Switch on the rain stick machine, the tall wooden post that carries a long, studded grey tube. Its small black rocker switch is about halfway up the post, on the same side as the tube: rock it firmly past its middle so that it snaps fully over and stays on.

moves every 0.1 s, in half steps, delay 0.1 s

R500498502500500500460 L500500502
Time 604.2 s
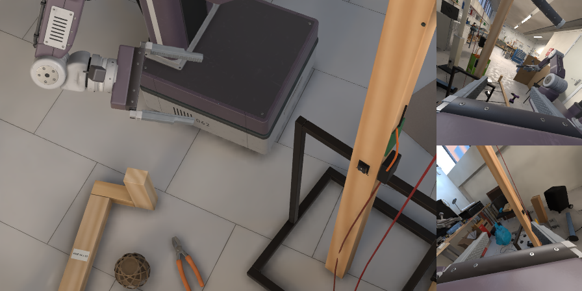C563 R477783416597524492485529405110e439721455 L581768508440515421421474555110e572720572

R511504491498498502460
R529512477495496505460
R549522460495494509460
R563530447493494511460
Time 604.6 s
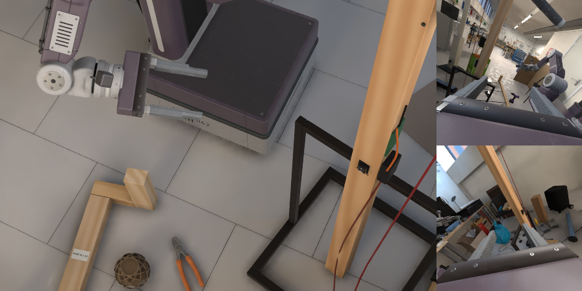C563 R484787409596528495487526404045e442722451 L581768508440515421421474555110e572720572

R570534440490494513460
R572536440490494515470
R574534443490492515500
R574534443488492515500
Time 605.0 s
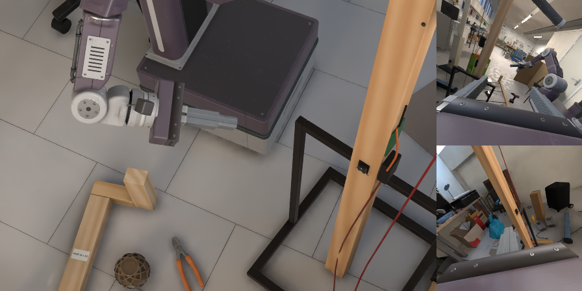C563 R498794398593536498491519402000e452726443 L581768508440515421421474555110e572720572

R574536443488494515500
R575536445488494513500
R577536447490494513500
R579536449490494515500 L500498502
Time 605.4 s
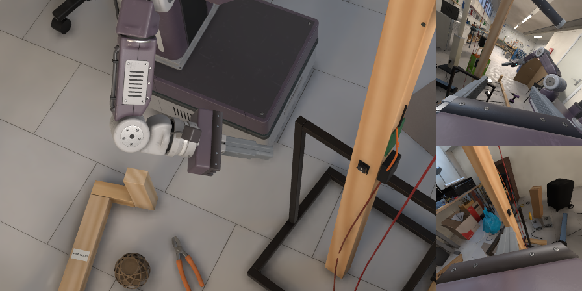C563 R516803385589546502496510401000e463733436 L581768508440515421421474555110e572720572

R582536454488494515500
R584536460488494513500
R578532471490494513500
R568526484491496511500
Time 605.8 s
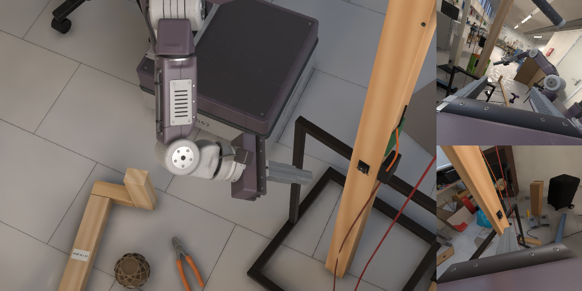C563 R533810378584554503502503400000e474740431 L581768508440515421421474555110e572720572

R553518496493498507500
R536512504495498505500
R519506506496498503500
R507502505
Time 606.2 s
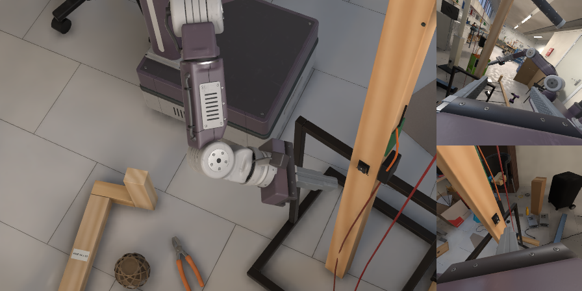C563 R540813378582557503503500400000e480741431 L581768508440515421421474555110e572720572

hold
hold
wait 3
R498494504
hold
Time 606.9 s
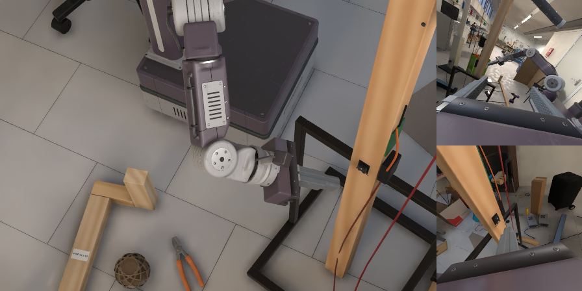C563 R540813379582557503503500400000e480741431 L581768508440515421421474555110e572720572

hold
hold
R514500502
R530500504
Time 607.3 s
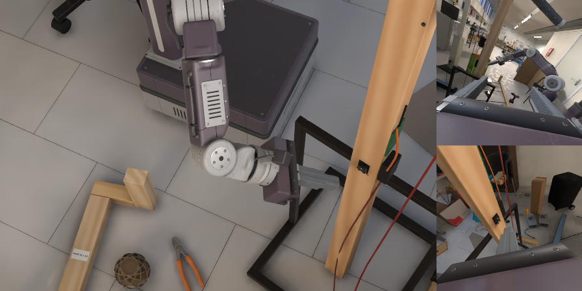C563 R542813379582557503503500400000e481741431 L581768508440515421421474555110e572720572

R539502509
R539500513
R534500518
R527498524
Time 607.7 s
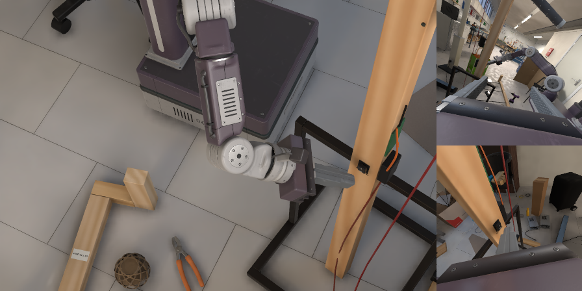C563 R550814382582557503503500400000e485740432 L581768508440515421421474555110e572720572

R519498523
R514498520
R512496516
R512498518
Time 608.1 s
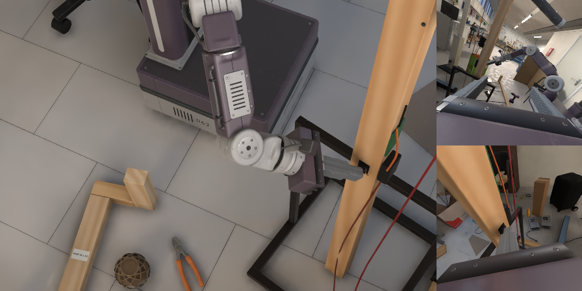C563 R552814384582558501502499400000e487737434 L581767508440515421421474555110e572720572

hold
R505498509
R487498490
R464496469
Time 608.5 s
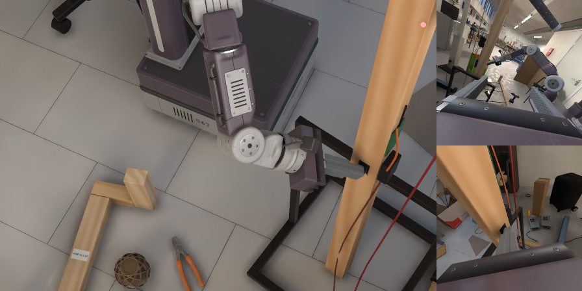C563 R551814383582557502503500400000e487737433 L582768508440515421421474555110e572720572

R429492459
R412490463
R438494480 L498498502
R478498495
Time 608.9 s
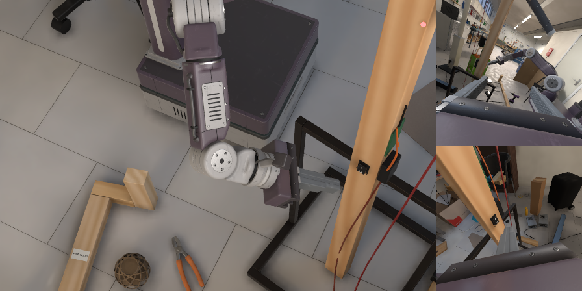C563 R537813376582557503503500400000e479743430 L581767508440515421421474555110e572720572

hold
R502496502
L498498502
hold
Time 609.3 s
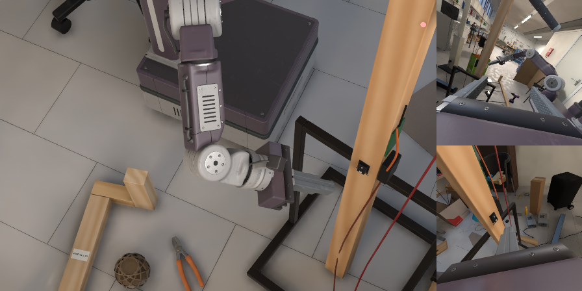C563 R537813376582557503503500400000e479743430 L581768508440515421421474555110e572720572

R498498502500500500540
R478486499500500500540
R450468494500500500540
R427452489500500500540
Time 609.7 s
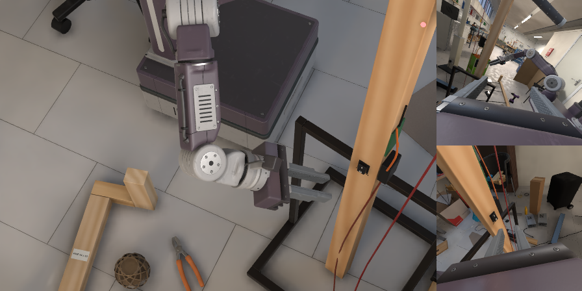C563 R532810375582557502503500400040e476742431 L581768508440515421421474555110e572720572

R417446486500500500540 L498498502
R423452486500500500540
R437462490500500500530
R460476495
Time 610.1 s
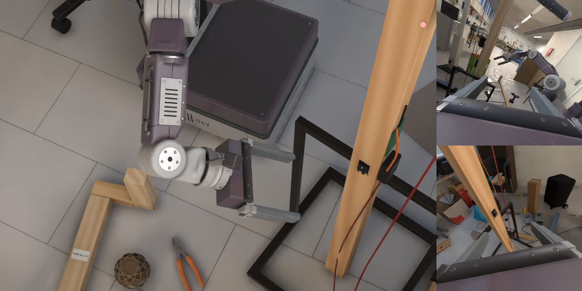C563 R517800372582557502503500400110e468742431 L581768508440515421421474555110e572720572

R484488500
hold
hold
hold
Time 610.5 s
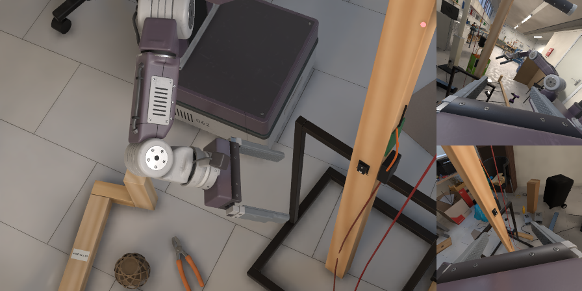C563 R515799372582558502503500400110e467742431 L581768508440515421421474555110e572720572

hold
hold
hold
hold
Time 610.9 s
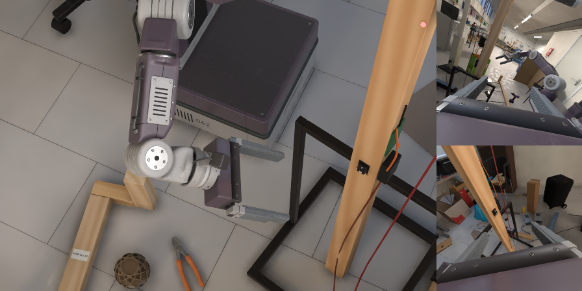C563 R515799372582557502503500400110e467742431 L581768508440515421421474555110e572720572

hold
hold
hold
hold
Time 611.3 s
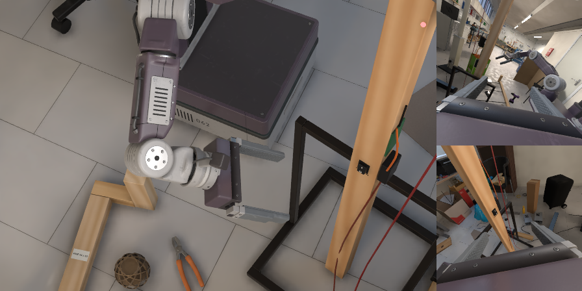C563 R515799372582557502503500400110e467742431 L581768508440515421421474555110e572720572

hold
hold
hold
hold
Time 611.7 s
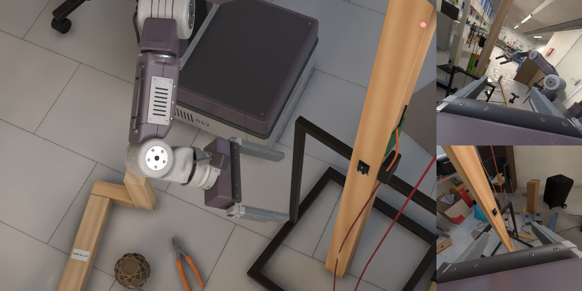C563 R515799372582557502503500400110e467742431 L581768508440515421421474555110e572720572

hold
hold
hold
hold
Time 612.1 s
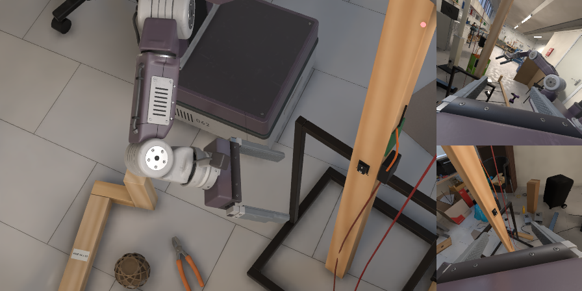C563 R515799372582557502503500400110e467742431 L581768508440515421421474555110e572720572

hold
hold
hold
hold
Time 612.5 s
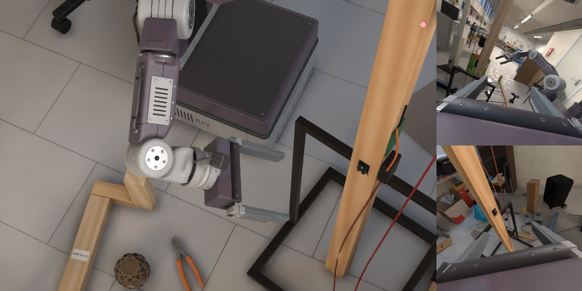C563 R515799372582557502503500400110e467742431 L581768508440515421421474555110e572720572

hold
hold
hold
hold
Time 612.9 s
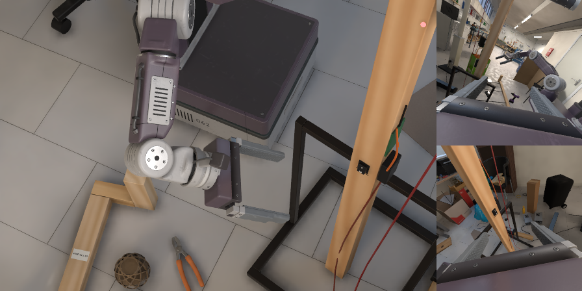C563 R515799372582557502503500400110e467742431 L581768508440515421421474555110e572720572

done
